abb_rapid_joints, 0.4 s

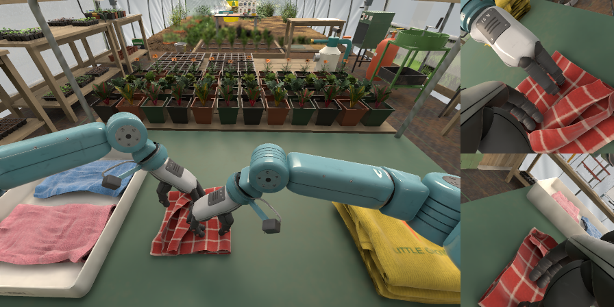R joints 84 24 -82 105 81 -57 -13, 440 43 17, 0 4 -100, 0 100 4, 31, tips 15 24 124, 21 70 125, 4 70 125. L joints 93 41 -83 100 97 -68 -35, 503 128 32, 0 18 -98, 0 98 18, 48, tips 15 -15 124, 21 -78 125, 4 -78 125. Torso joints 189. Base. Head 0 40. Camera 206 0 451, 77 0 -64, 0 -100 0
T_ROB_R: MoveAbsJ [84.3,23.8,-81.7,105.3,80.9,-56.5,-12.5], vmax, fine, tool0;
T_ROB_R: g_MoveTo 30.6;
T_ROB_R: Set_thumb [14.9,24.2,124.3];
T_ROB_R: Set_index [20.6,69.7,125.2];
T_ROB_R: Set_middle [4.3,69.8,124.9];
T_ROB_L: MoveAbsJ [92.8,41.4,-83.2,100.0,96.8,-68.3,-34.6], vmax, fine, tool0;
T_ROB_L: g_MoveTo 47.9;
T_ROB_L: Set_thumb [14.8,-15.4,124.1];
T_ROB_L: Set_index [21.2,-78.4,125.1];
T_ROB_L: Set_middle [3.7,-78.3,125.5];
Set_torso [189.1];
Set_base [0.0,0.0,0.0];
Set_head [0.0,40.0];

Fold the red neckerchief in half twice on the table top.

T_ROB_R: MoveAbsJ [84.2,23.8,-81.7,105.3,80.8,-56.4,-12.6], vmax, fine, tool0;
T_ROB_R: Set_thumb [14.9,23.9,124.2];
T_ROB_R: Set_index [20.6,70.1,125.3];
T_ROB_R: Set_middle [4.4,70.2,124.5];
T_ROB_L: MoveAbsJ [92.4,42.8,-82.9,99.4,97.5,-68.6,-36.8], vmax, fine, tool0;
T_ROB_L: g_MoveTo 48.1;
T_ROB_L: Set_thumb [14.8,-15.3,124.1];
T_ROB_L: Set_index [21.2,-78.5,125.1];
T_ROB_L: Set_middle [3.8,-78.4,125.4];
Set_base [-0.1,0.0,0.0];
